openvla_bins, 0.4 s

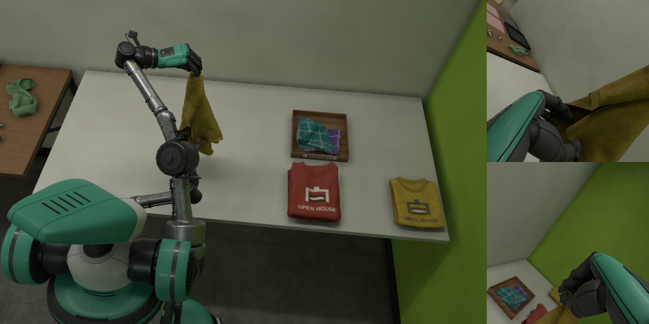R -149 -292 1315, 53 36 77, 81 -48 -33, 0, tips 13 39 124, 21 49 125, 3 50 127, -13 47 121, -27 49 109. L -178 -83 1482, 43 -69 58, 90 37 -23, 37, tips 15 -23 124, 21 -74 125, 4 -76 125, -13 -77 122, -27 -79 109. Base. Camera 2262, 2 -57 -82

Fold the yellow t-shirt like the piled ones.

128 128 128 128 128 128 0 128 128 128 128 128 128 128 128 128 128 128 128 128 128 128 133 121 134 129 127 125 117 128 128 129 128 128 128 128 128 128 128 128 128 128 128 128 128 128 128
